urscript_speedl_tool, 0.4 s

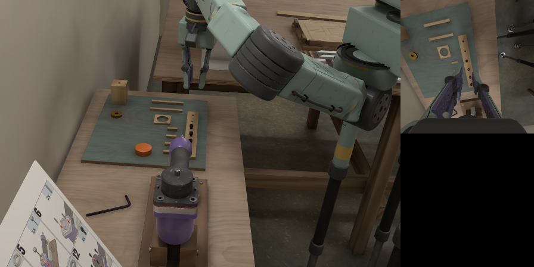R 20 505 1074, 0 100 0, 97 0 -22, 21. Camera 666, 3 52 85, 100 -6 0

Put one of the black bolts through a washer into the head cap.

speedl(in_tool([0.021, -0.003, 0.178, -0.02, 0.01, -0.01]), a=5)
rq_move(211)
